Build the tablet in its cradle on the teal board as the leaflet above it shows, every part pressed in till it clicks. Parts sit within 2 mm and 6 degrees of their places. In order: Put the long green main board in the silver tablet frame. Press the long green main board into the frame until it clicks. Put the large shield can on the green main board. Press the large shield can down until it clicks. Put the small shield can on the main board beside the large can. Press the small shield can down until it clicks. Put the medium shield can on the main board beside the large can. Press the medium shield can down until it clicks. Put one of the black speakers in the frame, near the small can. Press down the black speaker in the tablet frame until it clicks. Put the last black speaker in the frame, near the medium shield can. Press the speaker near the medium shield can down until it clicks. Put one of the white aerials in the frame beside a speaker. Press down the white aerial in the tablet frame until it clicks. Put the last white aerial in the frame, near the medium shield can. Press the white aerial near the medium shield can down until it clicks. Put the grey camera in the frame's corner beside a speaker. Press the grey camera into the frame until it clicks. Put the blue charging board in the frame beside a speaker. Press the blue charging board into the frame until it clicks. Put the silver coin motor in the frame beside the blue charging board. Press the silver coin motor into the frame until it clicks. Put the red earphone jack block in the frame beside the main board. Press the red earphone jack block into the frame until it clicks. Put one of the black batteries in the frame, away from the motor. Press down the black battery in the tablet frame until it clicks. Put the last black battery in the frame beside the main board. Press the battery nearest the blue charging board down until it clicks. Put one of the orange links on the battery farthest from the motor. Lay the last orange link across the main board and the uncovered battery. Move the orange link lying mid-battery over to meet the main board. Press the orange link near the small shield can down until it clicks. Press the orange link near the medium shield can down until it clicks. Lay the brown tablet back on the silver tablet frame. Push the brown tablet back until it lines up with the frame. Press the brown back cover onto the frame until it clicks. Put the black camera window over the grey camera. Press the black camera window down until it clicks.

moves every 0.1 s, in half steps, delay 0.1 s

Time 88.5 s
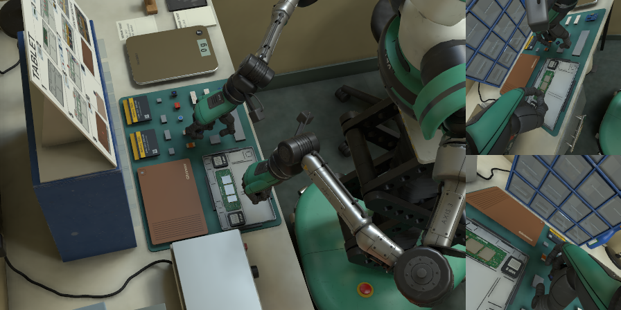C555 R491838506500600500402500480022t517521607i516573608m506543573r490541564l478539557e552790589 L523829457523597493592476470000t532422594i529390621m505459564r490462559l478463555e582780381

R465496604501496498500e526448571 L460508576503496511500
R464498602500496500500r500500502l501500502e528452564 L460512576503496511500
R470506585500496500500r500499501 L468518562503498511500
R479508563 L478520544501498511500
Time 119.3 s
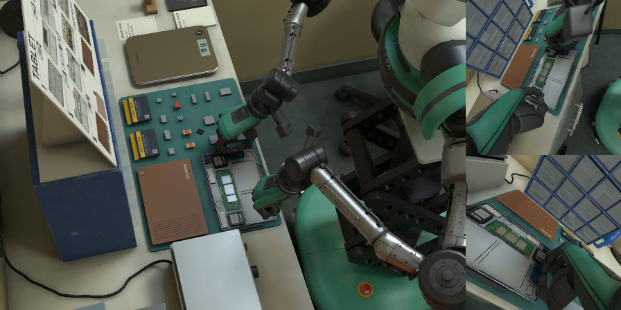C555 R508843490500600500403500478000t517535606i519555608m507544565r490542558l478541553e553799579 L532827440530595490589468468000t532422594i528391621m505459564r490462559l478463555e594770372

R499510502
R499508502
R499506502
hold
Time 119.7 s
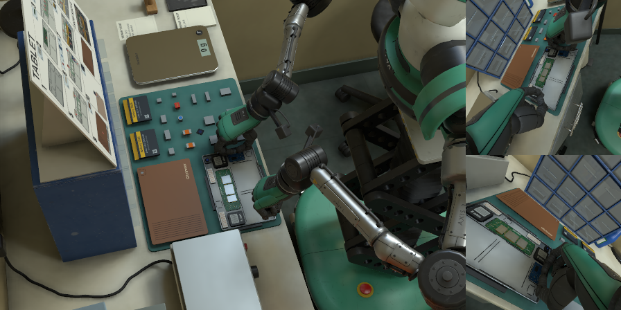C555 R508844490500600500403500478000t517535606i519555608m507544565r490542558l478541553e553799579 L532827440530595490589468468000t532422594i528391621m505459564r490462559l478463555e594770372

hold
R500502500t501503499i501497499
R501502498t500501500i500499500 L500500500498500499500
Rt500499500i500501500
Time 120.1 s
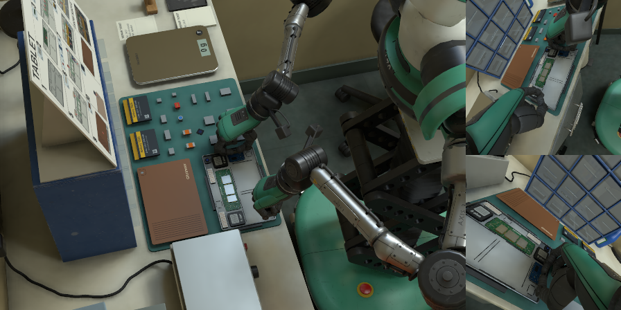C555 R508845490500600500403500478000t517535606i519555608m507544565r490542558l478541553e553799579 L532827440530595489589468469000t532422594i528391621m505459564r490462559l478463555e594770372

R502500501t500498500
R502490501t500497500i500503500
R497478503t500497500i499503500 L498500506
R477474516t500497500i499506500m500499503r500500502l500500502 L490502535503498505500
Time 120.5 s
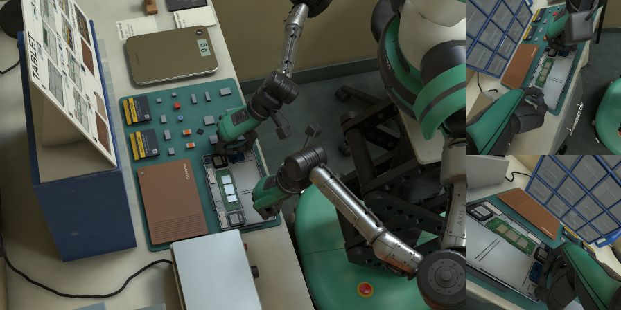C555 R508842490500600500403500478003t517533606i519558608m507544565r490542558l478541553e553799579 L532827441530595489589468469000t532422594i528391621m505459564r490462559l478463555e593770373

R456478533t500499500m500500506r500498503l500499504 L481506567504496509500
R437482547499498498500m499500506r501497504 L475508591503496511500
R429488553m499500505r500498504l500500503 L471508600503496513500
R427492555r500500502l500500502 L469512604505496514500e435548563
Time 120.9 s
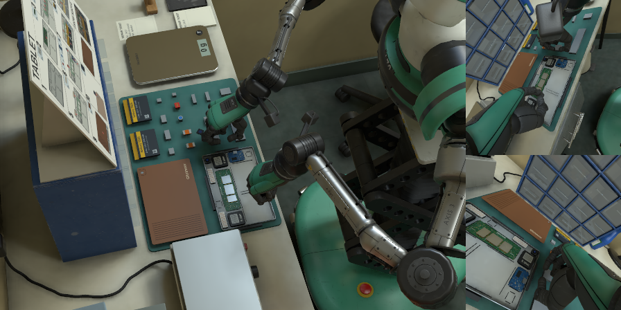C555 R498839497501600500403501477007t517532606i518562608m506544571r490539562l478540556e551794585 L527829455525597492592474470000t532422594i528391621m505459564r490462559l478463555e582780381

R427492555m500500502r500500502 L472514602505496514500e441542565
R427494555m500500502r500500502l501500501 L479520583505496514500
R431498554500498500500r500500502l501500501 L485524560505496514500
R442504544e492480512 L494516529
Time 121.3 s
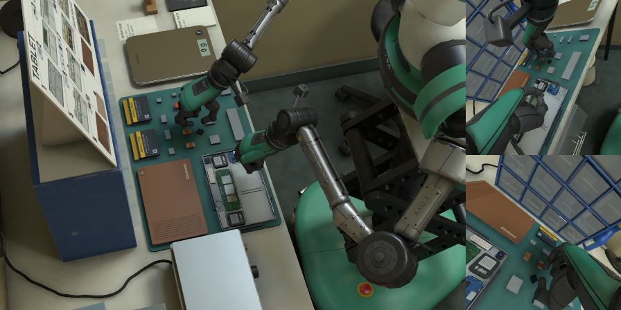C555 R482838509501600500403501476006t517532606i518563608m506543573r490539565l478540558e550789589 L522833475516599495595483473000t532422594i528391621m505459564r490462559l478463555e573788393

R458508532r500501501l500499501 L498506508
R477504516 L500500500
R495502505
hold
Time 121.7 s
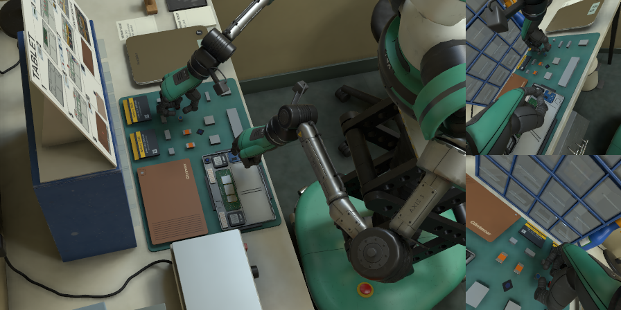C555 R475839515501600500403501476006t517532606i518563608m506543574r490540566l478539559e549787590 L521834477514599496595486473000t532422594i528391621m505459564r490462559l478463555e573789394

hold
hold
hold
R502512499 L502514499
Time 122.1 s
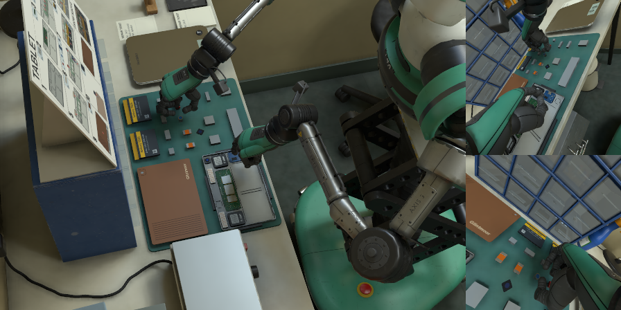C555 R475839515501600500403501476006t517532606i518563608m506543574r490540566l478539559e549787590 L521834477514599496595486473000t532422594i528391621m505459564r490462559l478463555e573789394

R502524499501500502500 L502526499
R502524499 L502526501
R501514498 L500518500
L500510500
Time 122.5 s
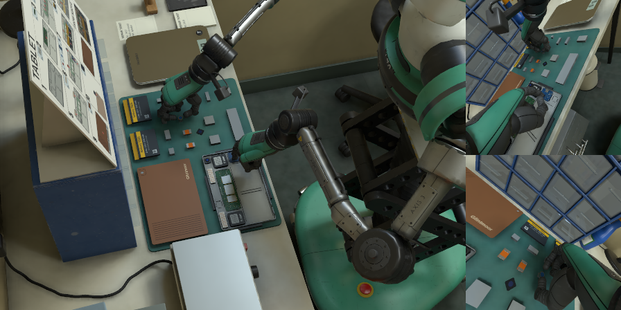C555 R475844515500600500403500476006t517532606i518563608m506543574r490540566l478539559e550788589 L521839477513599496595486473000t532422594i528391621m505459564r490462559l478463555e574790394

hold
Li500500501
Li501500501
Rt500503500i500497500 Li501501501
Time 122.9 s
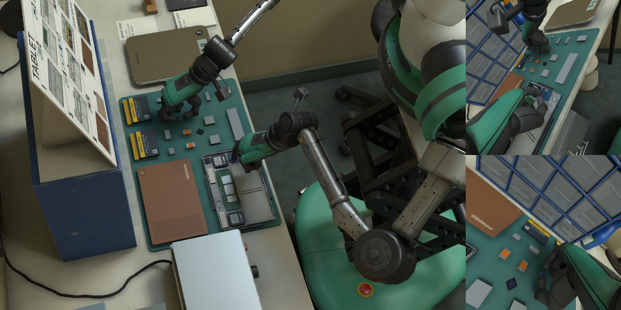C555 R475844514500600500403500476006t517532606i518563608m506543574r490540566l478539559e550789589 L521839477512599497595487473000t532422594i528390622m505459564r490462559l478463555e574790394

Rt500505500i501495500 L501514498i501500500
Ri501494499 L502522499
Ri501494499 L504530499
Rt500499500i500499500 L502534499
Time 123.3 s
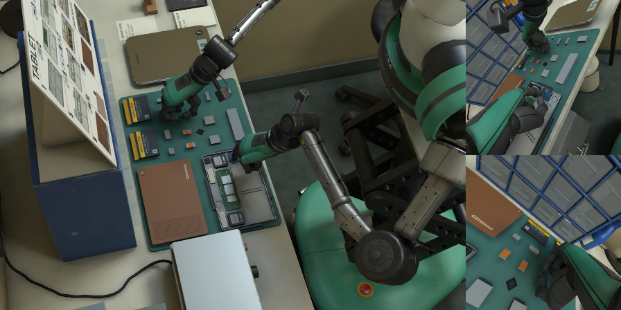C555 R476843514500600500403500476000t517535607i519558608m506543574r490540566l478539559e550788589 L521840477510599498596490473000t532422594i528391622m505459564r490462559l478463555e575791394

Rt500499499i500498499 L503534497
Rt501502498i501497498m500500497r500500497l501500497 L503530497
Rt501503498i501495498 L499514498
Rm500500497r500500497 L496498499i502500500
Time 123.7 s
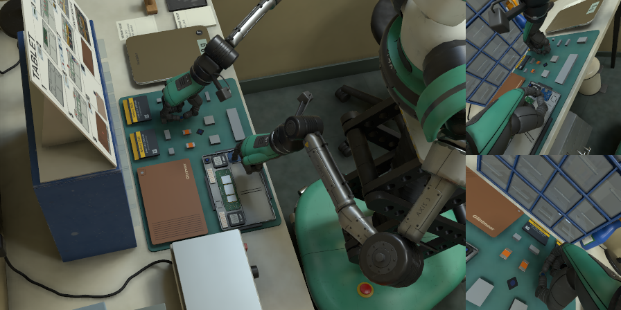C555 R476844514500600500403500476001t518534606i519557608m506543572r490540564l479539557e550789589 L522840477508600499596492473000t532422594i528390621m505459564r490462559l478463555e576791393

R496496501m500500497r500500497l501500498 L496494499i502500500
R498490501m500500497l500500498
R500480500t500504498m500500497r500500497l500500498
R502476501m500500497l500501498
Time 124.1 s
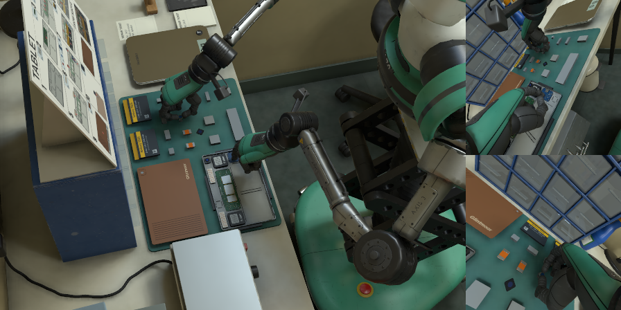C555 R475842515500600500403500476001t518534606i519556608m506543568r490540561l479539555e550788589 L521839477512599497595487473000t532422594i529390621m505459564r490462559l478463555e575791394

R500484500
Rm500501498r500501498l500501499
hold
hold
R530494481m500500499r499501499l500501499 L500486500i499500500
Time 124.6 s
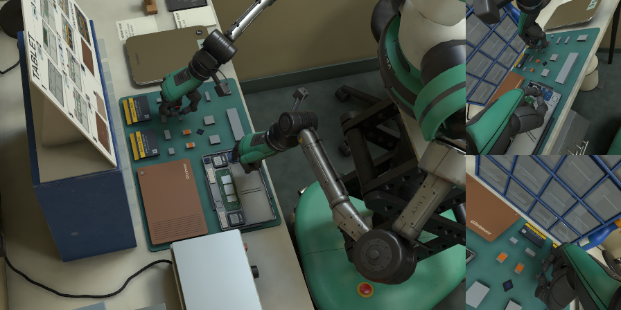C555 R475840515500600500403500476001t518534606i519556608m506544565r490541558l479540553e550787589 L521839477513599497595487473000t532422594i530390621m505459564r490462559l478463555e575791394

R560488463 L501470496e489484493
R580490451 L508462469497502495500
R587498447 L517464436497504489500
R590502444e507522483 L524472411497504487500
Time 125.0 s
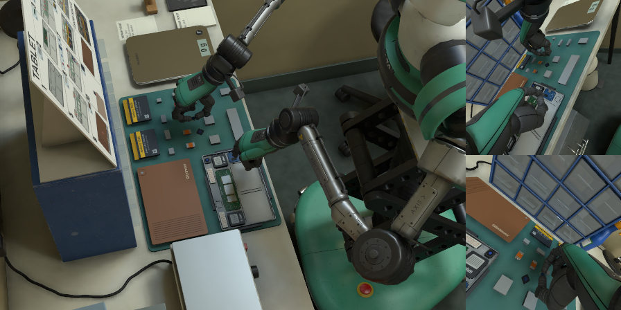C555 R490838505500600500403500476001t518534606i519556608m506544565r490541557l478541552e552791588 L523832471516599495594483472000t532422594i529390621m505459564r490462559l478463555e576786389

R591504442500502500500e504524476 L529480400497504487500
R591508442 L531484396495504486500
R587512447 L528486398495504486500
R572516458 L523490415495504486500
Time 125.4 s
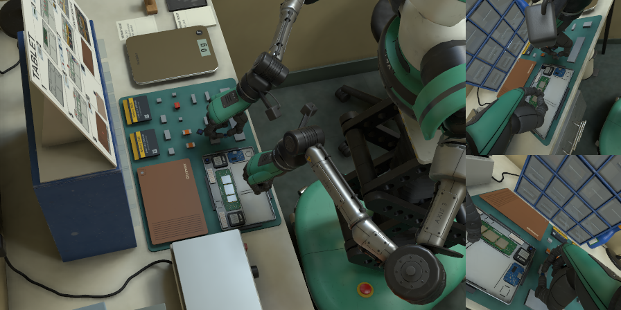C555 R509840493499600500403499477001t518534606i519556608m506544565r490541557l478541552e554797583 L529828449525596492592474470000t532422594i529390621m505459564r490462559l478463555e589774376

R552518469501502498500 L517492436495504488500
R528514483 L508494465
L501498488499500496500
hold
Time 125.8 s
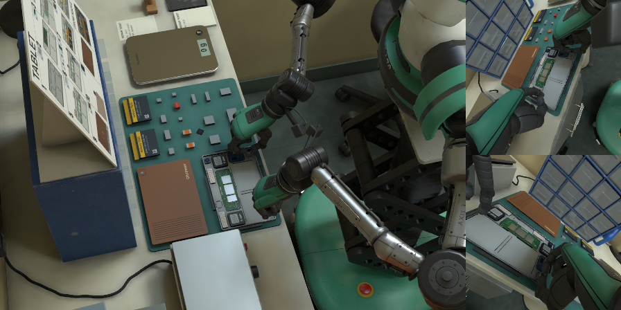C555 R516842489500600500403500478001t518534606i519556608m506544565r490541557l478541552e555800579 L532827440530595490590469469000t532422594i529390621m505459564r490462559l478463555e594770372

hold
R498504501
R498508501
R499510502
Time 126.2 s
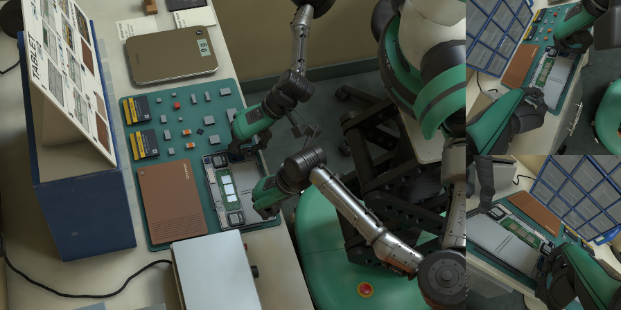C555 R516843489500600500403500478001t518534606i519556608m506544565r490541557l478541552e555800579 L532827440531595490589468469000t532422594i529390621m505459564r490462559l478463555e594770372

R500508500
R500504500
hold
hold
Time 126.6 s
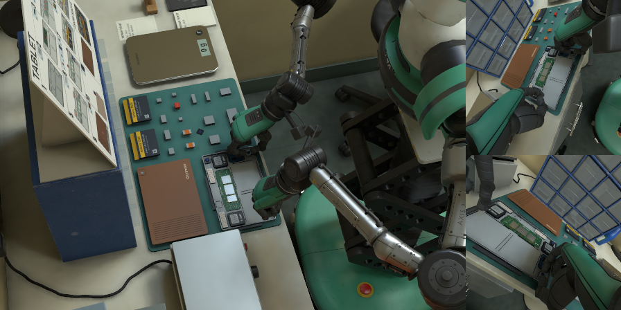C555 R516844489500600500403500478001t518534606i519556608m506544565r490541557l478541552e556801579 L532827440531595490589468469000t532422594i529390621m505459564r490462559l478463555e594770372

Rt500502500i500498499
Rt500500501i500499500
Rt500499500i500501500
R500498500t500498500i500502500
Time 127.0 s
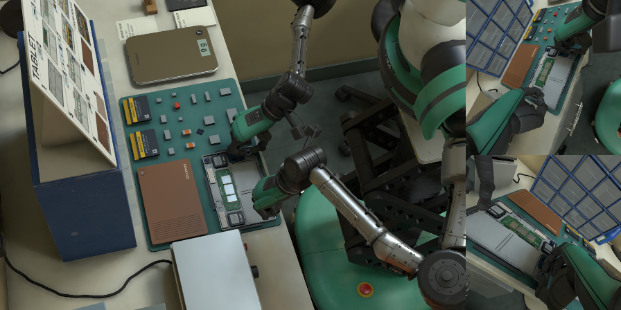C555 R516844489500600500403500478001t518534606i519557609m506544564r490541557l478541552e556801579 L532827440531595490589468469000t532422594i529390621m505459564r490462559l478463555e594770372

R500490500t500496501i500503500
R497478503498498501500t500496500i500503500 L500500506499500502500
R476474518t500498500i499504500m500499504r500499502l500498502 L500500529501500504500
R452478539t500501500m500500506r501498503l500499504e488470530 L499502556502498507500
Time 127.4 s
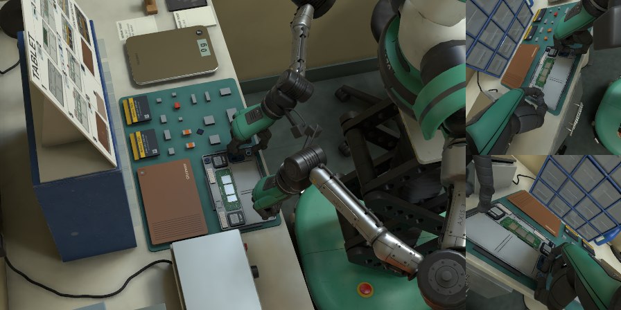C555 R514840491500600499403500477007t518531606i519560608m506544565r490541558l478541553e555799581 L532827443529595490590469469000t532422594i529390621m505459564r490462559l478463555e593771373

R434486552t500501500i499502499m500500506r500499506 L498504576502498509500
R423490560m500500505l501500503 L495506586503498511500e451540536
R423492562501498498500m500500502 L496506588503496511500e449540544
R423492562m500500502r500500502l500500502 L496508588503496511500
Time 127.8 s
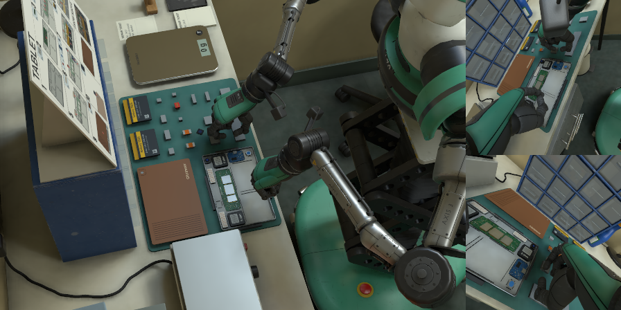C555 R501839501500600499403500477006t518532606i518563608m506543572r490540563l478540557e553792589 L531829458524597492592475470000t532422594i529390621m505459564r490462559l478463555e583780381

R423494562m500500502r500500502l500500502 L496510588503498511500
R422498564 L498514584504498509500
R422500564 L500518568504496509500
R425500560r500500501l501499501 L499520548504496509500
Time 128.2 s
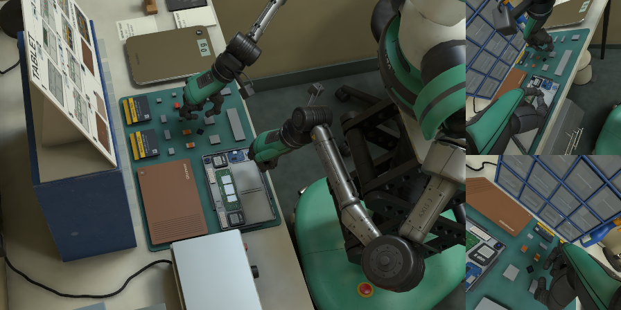C555 R482838516501600500403501476006t518532606i518563608m506543574r490540565l478540559e553786594 L530832477516599495595483472000t532422594i529390621m505459564r490462559l478463555e574789392

R439504548 L501514525502498507500
R457506536
R478506521
R492502508499498502500
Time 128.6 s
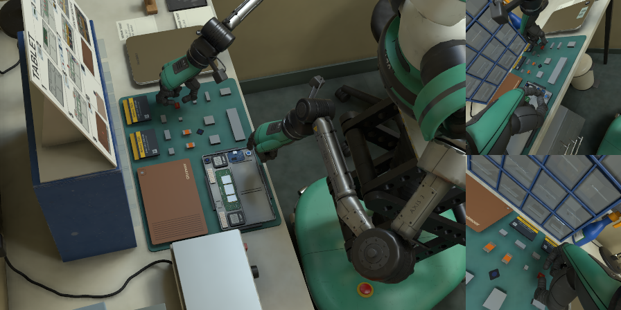C555 R473839524501600500403501476006t518532606i518563608m506543574r490540566l479539560e552784595 L530834481513599496595486473000t532422594i529390621m505459564r490462559l478463555e574791395

hold
hold
hold
hold
R502512499 L500512500
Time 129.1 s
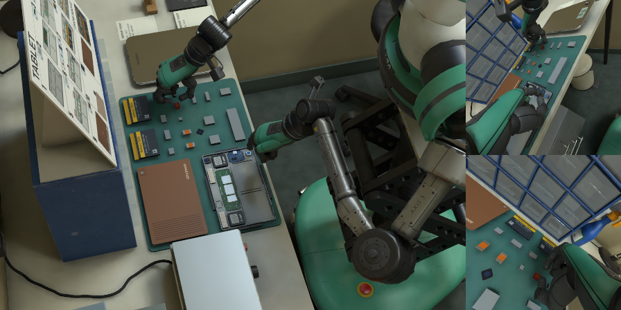C555 R472839524500600499403500475006t518532606i518563608m506543574r490540566l479539560e552784595 L530834481513599496595486473000t532422594i529390621m505459564r490462559l478463555e574791395

R503524497 L498526499
R503524497 L500526500
R502514501502502501500 L500518500
hold
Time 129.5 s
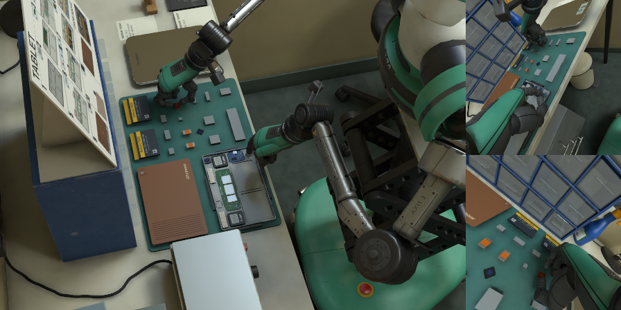C555 R473843524500600500403500476006t518532606i518563608m506543574r490540566l479539560e553786594 L530838481513599496595486473000t532422594i529390621m505459564r490462559l478463555e575792395

R500502500500500500500
hold
R500500500
Rt500502500i500497500 L500504500
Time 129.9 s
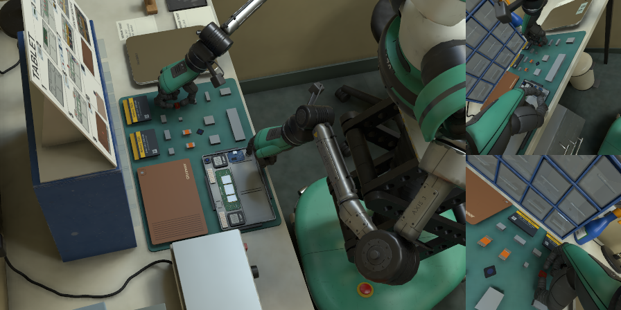C555 R473844524500600500403500475006t518532606i518563608m506543574r490540566l479539560e553786594 L530838481513599497595487473000t532422594i529390621m505459564r490462559l478463555e576792395

Rt500505500i501495500 L501512498i500501500
L502522499
Ri501495500 L502530499
Rt500498500i500499500 L503534497e499502502
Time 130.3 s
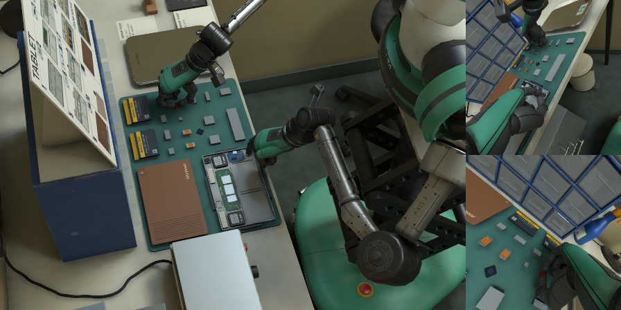C555 R473843524500600500403500476000t517535607i519559608m506543574r490540566l479539560e553786594 L530839481510599498596490473000t532422594i528390621m505459564r490462559l478463555e577792394

Rt500499499i500498499m500500499r500501499l500500499e496494501 L503532497i501502501
Rt500502498i500497498m500500497r500500497l500500497 L501528496494500490500
Ri500496498 L499510498i502502502
Rt501504498m500500497r500500497l501500497 L499496498i502503502
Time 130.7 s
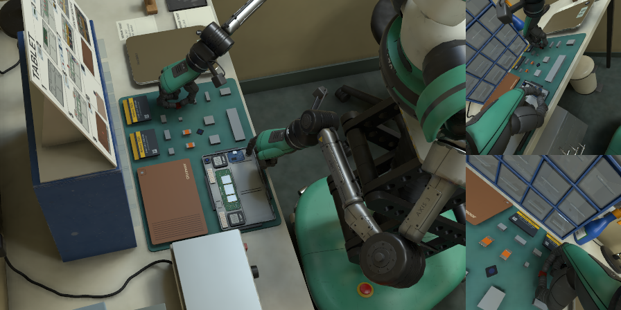C555 R473843524500600500403500475001t517534606i518557608m506543571r490540564l479539557e552785594 L530840481508600499596492472000t532422594i528390621m505459564r490462559l478463555e577792393

R498496499t501504499m500500497r500500497l501501498 L498494499i502502501
R498490499m500500497r500500497l501501498 L500496500
R500480500i501496498m500500497r500500497l500500498
R502474501t500504498m500500497l500500498
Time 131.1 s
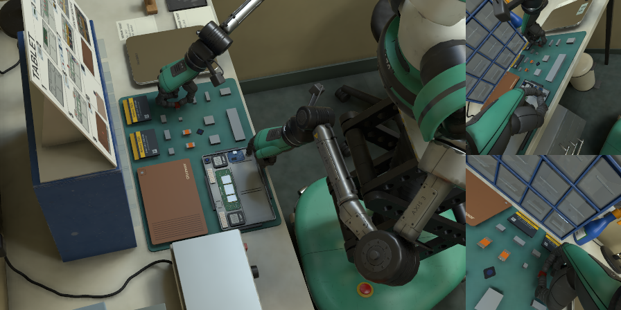C555 R473842524500600500403500476001t518534607i518557608m506543568r490540560l479540555e552785594 L530839480512599497595488473000t532422594i530391622m505459564r490462559l478463555e576792394

R500482500
Rm500501498r500501498l500501499 Li500501500
R500500500
hold
Rr500502499l500501499 L500498500i499501501
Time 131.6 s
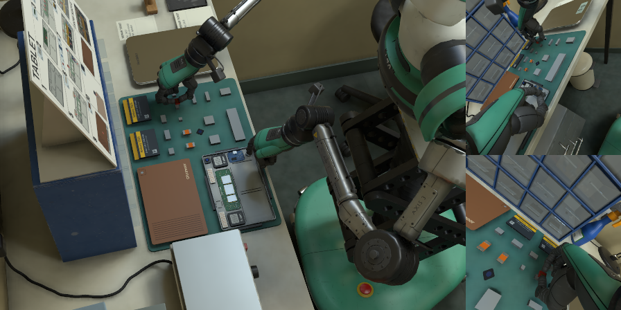C555 R473839524500600500403500476002t518534606i519557608m506544565r490541558l478541553e552784595 L530839480513599496595487473000t532422594i530390621m505459564r490462559l478463555e575791394

L500486500
R502498494 L502474494
R511494466 L505470468499502496500i500499500
R524490434 L507472438498502493500
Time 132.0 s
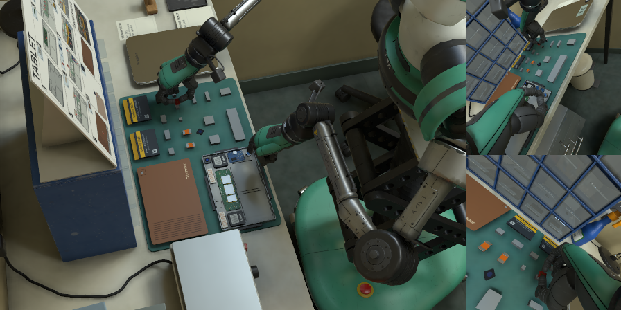C555 R474839520500600500403500476002t518534606i519557608m506544565r490542557l478542552e551785594 L530834476515599496595485472000t532422594i529390622m505459564r490462559l478463555e576789392

R535492410 L509478413498502493500
R538494399 L512484402498502493500
R539498395e474526435 L514488398498502493500
R541500395500502500500e473524430 L514490398498502491500
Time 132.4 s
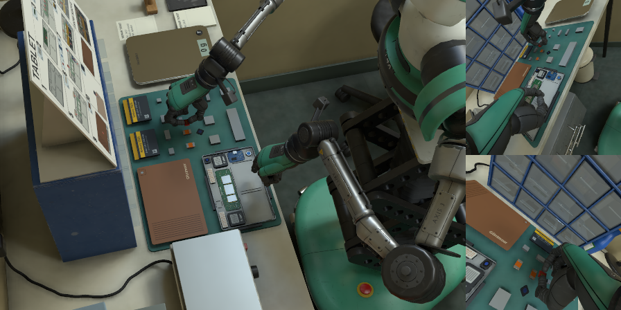C555 R481838501500600500403500476002t518534606i519557608m506544565r490542557l478542552e547791582 L533831458518598494594481471000t532422594i529390622m505459564r490462559l478463555e588779378

R541502397 L514492398498502491500
R539502397 L512492397498502493500
R539504397 L512492397498502493500
R541506395 L514494398498502491500
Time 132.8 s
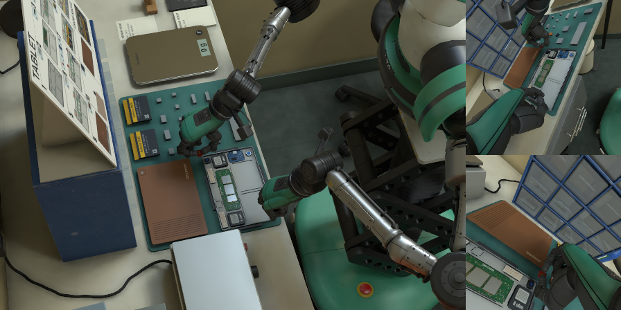C555 R489838479500600500403500476002t518534606i519557608m506544565r490542557l478542552e543796565 L535829436523597492592475470000t532422594i529390622m505459564r490462559l478463555e603764369

R541508397e493510411 L513494400498502491500
R538510400500502500500e497504414 L512494402498502493500
R531514417 L510494418498502493500
R525516440 L507496438498502493500
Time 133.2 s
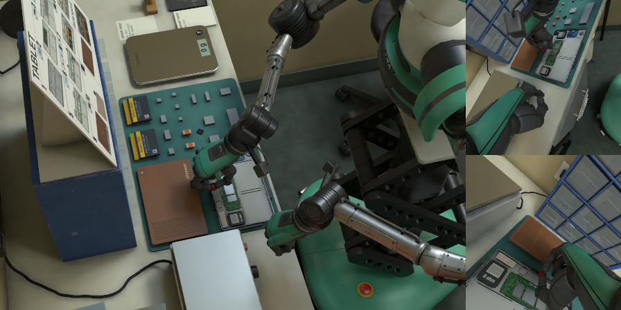C555 R497841458501600500403501477002t518534606i519557608m506544565r490542557l478542552e543798547 L538827416528595490590470469000t532422594i529390622m505459564r490462559l478463555e614752366

R512510470 L503496468497502495500
L501498490
hold
hold
